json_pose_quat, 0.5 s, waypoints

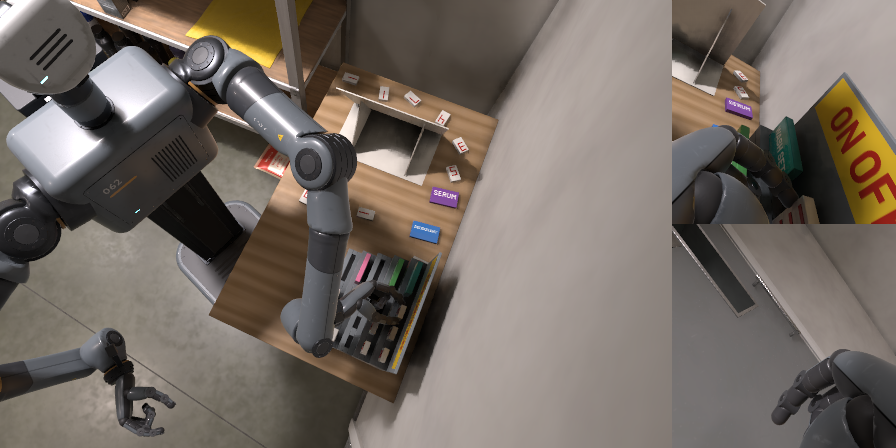R 420 -368 116, 87 44 -21, 47 -87 14, 23, tips 16 19 123, 26 74 125, 6 44 75, -13 40 67. L 641 166 206, 88 34 -34, 42 -88 22, 14, tips 17 -26 124, 25 -67 124, 6 -45 63, -14 -43 56. Base. Camera 614 0 1145, -21 22 -95, 72 69 0
{"right": {"position": [0.420, -0.368, 0.116], "rotation": [0.101, -0.742, -0.234, -0.619], "gripper": 0.023, "thumb": [0.016, 0.019, 0.123], "index": [0.026, 0.074, 0.125], "middle": [0.006, 0.044, 0.075], "ring": [-0.013, 0.040, 0.067]}, "left": {"position": [0.641, 0.166, 0.206], "rotation": [0.036, -0.782, -0.245, -0.573], "gripper": 0.014, "thumb": [0.017, -0.026, 0.124], "index": [0.025, -0.067, 0.124], "middle": [0.006, -0.045, 0.063], "ring": [-0.014, -0.043, 0.056]}, "base": [0.000, 0.000, 0.000]}

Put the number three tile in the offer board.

{"right": {"gripper": 0.024, "index": [0.025, 0.074, 0.125], "middle": [0.006, 0.044, 0.074]}, "left": {"position": [0.641, 0.167, 0.200], "gripper": 0.013, "thumb": [0.017, -0.025, 0.123], "index": [0.025, -0.068, 0.124], "middle": [0.006, -0.045, 0.064], "ring": [-0.013, -0.043, 0.056]}}
